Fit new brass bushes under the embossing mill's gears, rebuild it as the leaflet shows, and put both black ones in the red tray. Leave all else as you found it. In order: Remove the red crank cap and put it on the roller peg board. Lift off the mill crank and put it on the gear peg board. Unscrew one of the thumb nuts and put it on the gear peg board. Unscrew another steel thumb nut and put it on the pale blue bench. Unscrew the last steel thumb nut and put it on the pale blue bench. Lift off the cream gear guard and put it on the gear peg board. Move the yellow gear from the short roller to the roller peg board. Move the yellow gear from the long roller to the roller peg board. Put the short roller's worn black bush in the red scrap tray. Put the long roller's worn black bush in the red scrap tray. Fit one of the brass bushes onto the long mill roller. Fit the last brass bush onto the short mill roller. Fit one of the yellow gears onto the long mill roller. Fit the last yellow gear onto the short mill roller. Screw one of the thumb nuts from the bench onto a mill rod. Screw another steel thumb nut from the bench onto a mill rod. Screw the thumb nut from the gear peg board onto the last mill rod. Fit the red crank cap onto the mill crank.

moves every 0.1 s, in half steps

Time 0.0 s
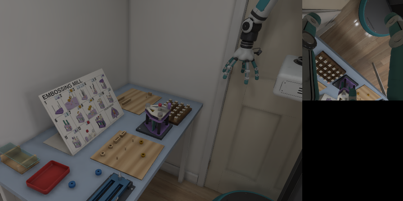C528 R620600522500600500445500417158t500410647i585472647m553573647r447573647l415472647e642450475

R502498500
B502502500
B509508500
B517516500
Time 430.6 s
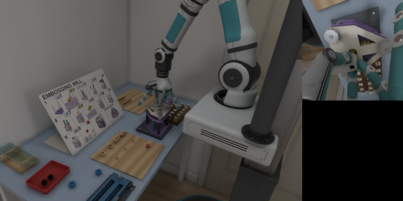C528 R516634494500600499512500599012t500486646i600467640m508511646r491511646l411471645e557486457

R502508500
R502510500
R502510501
R502508501
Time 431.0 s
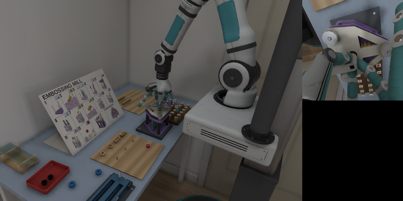C528 R515636494500600500512500599012t500486646i600467640m508511646r491511646l411471645e555487459

R504508499
R504510499
R502510500
R502508500
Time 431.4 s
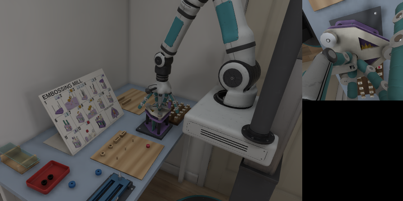C528 R516639494500600499512500599012t500486646i600467640m508511646r491511646l411471645e553488460

R502506500
hold
hold
hold
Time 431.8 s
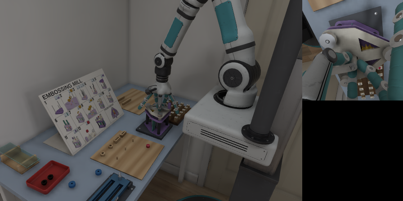C528 R516640494500600500512500599012t500486646i600467640m508511646r491511646l411471645e553488461

Rt500508496m496494497r504494496
Rt500500499m500499500r500499500
Rt500499500m500501500r500501500
Rr500501500
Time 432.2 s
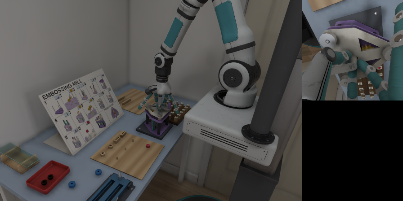C528 R516639494500600500512500599015t500484646i600467640m509512647r491512647l411471645e553488461

Rt500500499m500501499r500501499
Rt500499499m501501499r499501499
Rt500495500i501500499m503504500r497504500l498500499
Rt500493500i506498495m505507500r496506500l489497494
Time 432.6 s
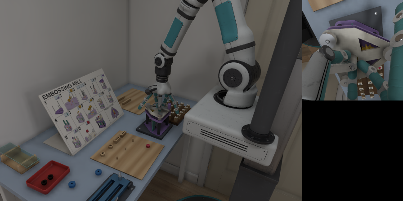C528 R516639494500600500512500599021t500480646i600467640m511514646r489514646l410471644e553488461

Ri508497494m504505500l484495491
Rt500498500i510497492m502503500l487496492
R502492500i507498494l488496491
R502480500i505499495l491497493
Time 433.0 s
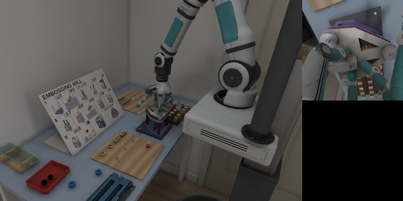C528 R516638494500600500512500599030t500477646i610464632m514518646r486518646l393465634e553488460

R501464496i503499497l493498494
R499448488
R492452467500502500500t500499500m501502500r499501500
R483470438500506500500
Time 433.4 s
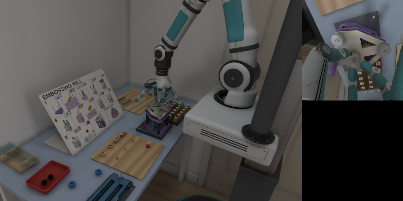C528 R515630491500600500513500599030t500477646i613464629m514519646r486519646l388464630e559484453

R473494416500506500500
R469510402500506500500
R469526402500508500500
R474542412498508500500
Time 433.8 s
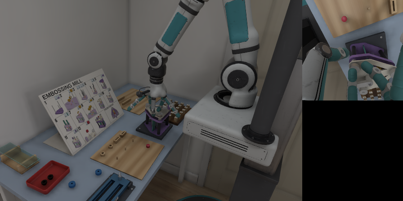C528 R507633468501600501519499598032t500476646i613464629m515520646r486520646l388464629e557483446

R478558429499508502500
R482570445499508502500
R488580460498506500500
R493586473498506500500
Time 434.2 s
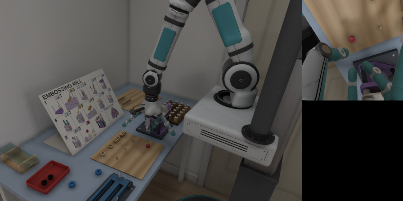C528 R503649457501600501524499597032t500476646i613463629m515520646r486520646l388464629e541490447

R499574486
R500550494499502502500
R502526500
hold
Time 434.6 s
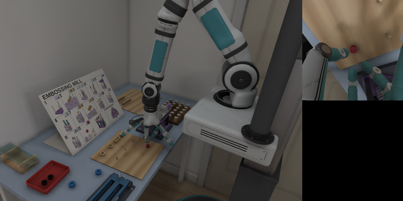C528 R503658456500600500526500597032t500476646i613463629m515520646r486520646l388464629e529498449

R502500500
hold
hold
R502510501
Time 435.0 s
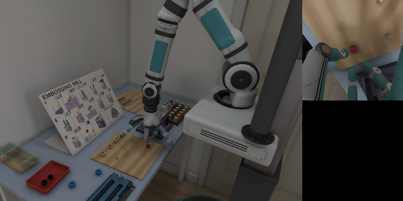C528 R503659456500600500525500597032t500476646i613463629m515520646r486520646l388464629e529498449

R500524502
R500538502
R500546502m499499500r501499500
R500538502t500504500m497496500r503496500
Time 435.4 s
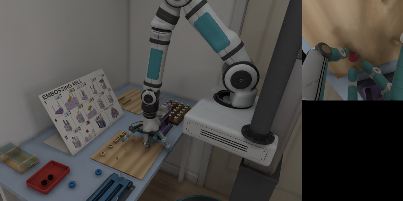C528 R502668456500600500526500597032t500476646i613463629m514520646r486519646l388464629e522504451

R502524500
R504510499t500504501m497496500r503496500
Rt500504501m497496500r503496500
Rt500504500m497496500r503496500
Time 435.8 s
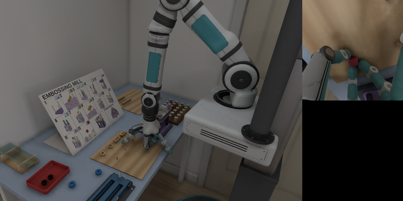C528 R502670456500600500526500597020t500482647i613463629m511515647r489514647l388464629e519507452

Rt500505500m497496500r503496500
Rt500505500m497496500r503496500
Rt500501500m497496500r503496500
Rt500506497i499500501m497496497r504495497l501500501
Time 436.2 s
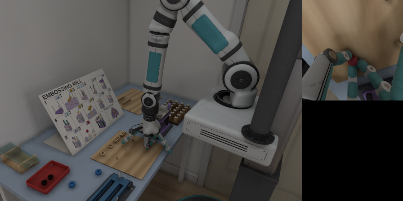C528 R502670456500600500526500597015t500484648i613463629m509513648r491512648l388464629e519507452

Rt500512492i494502505m494491493r507491493l505501504
Rt500517489m492489490r509488490l506502505
Ri494502505m492489492l506502505
R502492501t500515491i494502505r508489492l506502505
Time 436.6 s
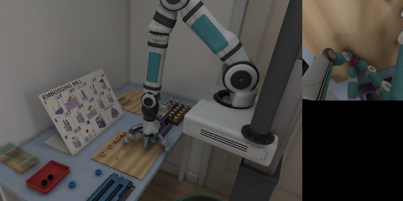C528 R502670456500600500525500597012t500486646i606465634m509511646r492511646l394465634e519507452

R502480501i494502505r507489492l506502505
R502458501i494502504l506502504
R503432503500498500500i494502504l506502504
R507414511500496500500i493502504l506502504
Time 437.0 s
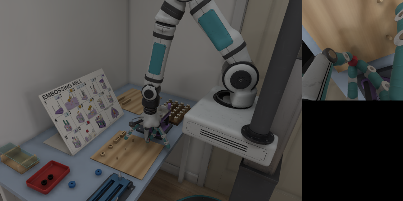C528 R502661456500600500525500597012t500486646i600468639m509512646r492511646l400468639e526500450

R509406520500494500500i493502504l507502504
R512408530500494500500i493502504l507502504
R516414539500494498500i494502503
R519426551500494498500l504502502
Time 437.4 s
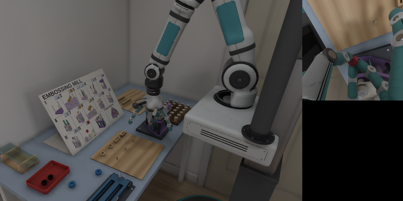C528 R505639464500600500520500598012t500486646i591470644m509512646r492511646l408470644e547487447

R522438563500494500500
R527450574500494500500
R529460583501494498500
R531472589501494498500
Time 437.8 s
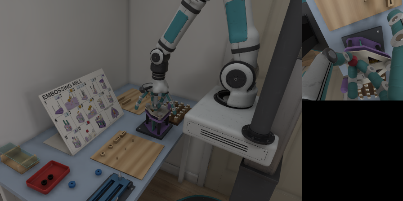C528 R510630478500600500516500599012t500486646i590471645m509512646r492511646l410471645e559483448

R530482587502494500500
R526490572
R518496549500498500500
R511500526
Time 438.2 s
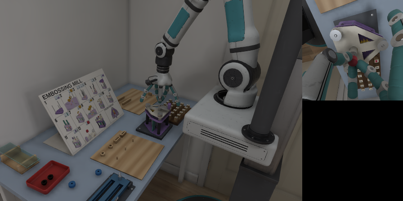C528 R515627493499600499513501599012t500486646i590471645m509512646r492511646l410471645e562483452

R505500511
hold
R502500500502500500500
hold
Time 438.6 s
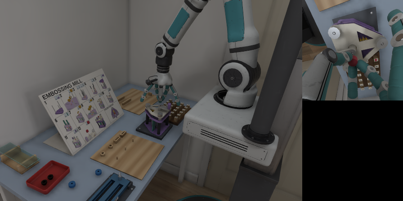C528 R516628494500600500513500599012t500486646i590471645m509512646r492511646l410471645e561484453

hold
R502500500500502500500
R502504500500506500500
R502508500500508500500
